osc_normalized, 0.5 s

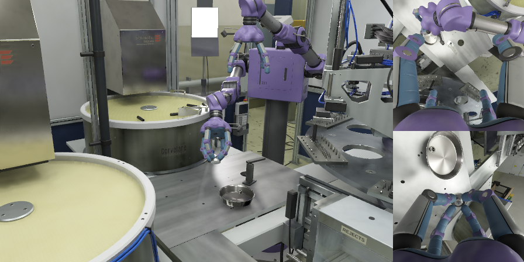R 939 -4 178, 61 29 -73, 79 -27 55, 24, tips 0 -22 176, 24 -1 177, 1 22 176, -23 -1 176. L 699 34 532, 0 0 -100, -37 -93 0, 195, tips 0 110 179, 110 0 179, 0 -110 179, -110 0 179. Camera 2177 558 732, -84 -44 -31, -47 88 1

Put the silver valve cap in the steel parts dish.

[-0.017, 0.384, -0.252, 0.130, -0.093, -0.095, 0.91, 0.000, 0.000, 0.000, 0.000, 0.000, 0.000, 0.000, 0.000, 0.000, 0.000, 0.000, 0.000, 0.000, 0.000, 0.000, 0.000, 0.000, 0.000, -1.00, 0.000, 0.000, 0.000, 0.000, 0.000, 0.000, 0.000, 0.000, 0.000, 0.000, 0.000, 0.000]
